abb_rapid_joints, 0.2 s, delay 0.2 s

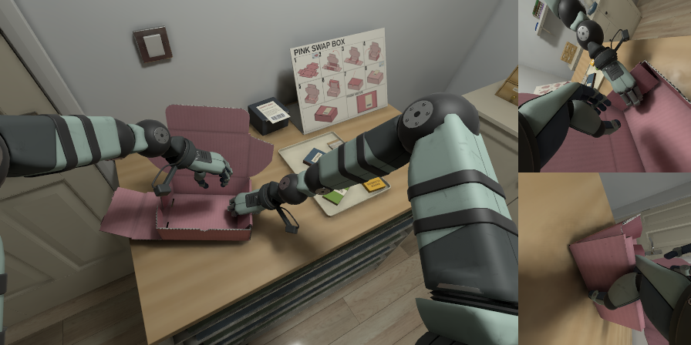R joints 112 24 24 104 -14 4 -107, 515 -77 21, 38 4 -92, 11 99 9, 27, tips 14 21 104, 16 60 105, 4 62 105, -10 58 101. L joints 128 -3 15 84 -28 -27 -66, 539 -10 144, 13 1 -99, 0 100 1, 28, tips 12 -19 104, 18 -60 106, 4 -60 105, -10 -60 102. Torso joints 765. Base. Head -14 49. Camera 132 -20 635, 64 -16 -75, -25 -97 0
T_ROB_R: MoveAbsJ [111.9,24.1,24.4,104.1,-13.7,3.9,-106.5], vmax, fine, tool0;
T_ROB_R: g_MoveTo 27.0;
T_ROB_R: Set_thumb [14.1,21.1,104.0];
T_ROB_R: Set_index [16.2,59.8,104.7];
T_ROB_R: Set_middle [4.4,61.6,105.2];
T_ROB_R: Set_ring [-10.1,57.9,101.3];
T_ROB_L: MoveAbsJ [128.3,-2.5,14.6,84.4,-28.1,-27.2,-65.7], vmax, fine, tool0;
T_ROB_L: g_MoveTo 28.1;
T_ROB_L: Set_thumb [12.4,-19.1,104.3];
T_ROB_L: Set_index [17.9,-59.7,105.6];
T_ROB_L: Set_middle [3.6,-59.9,104.9];
T_ROB_L: Set_ring [-10.1,-60.3,101.8];
Set_torso [765.0];
Set_base [0.0,0.0,0.0];
Set_head [-14.3,48.7];

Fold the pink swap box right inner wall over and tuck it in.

T_ROB_R: MoveAbsJ [112.2,22.3,23.5,101.3,-13.9,-1.8,-109.3], vmax, fine, tool0;
T_ROB_R: g_MoveTo 10.4;
T_ROB_R: Set_thumb [17.7,57.1,86.9];
T_ROB_R: Set_index [16.4,38.5,97.8];
T_ROB_R: Set_middle [4.1,48.0,100.1];
T_ROB_R: Set_ring [-10.0,55.5,100.7];
T_ROB_L: MoveAbsJ [136.3,-0.4,8.6,103.0,-26.1,-7.2,-79.8], vmax, fine, tool0;
T_ROB_L: g_MoveTo 28.8;
T_ROB_L: Set_thumb [12.2,-19.3,104.5];
T_ROB_L: Set_index [17.9,-60.4,105.2];
T_ROB_L: Set_middle [3.6,-60.0,104.9];
T_ROB_L: Set_ring [-10.1,-59.8,101.8];
Set_head [-14.2,48.7];
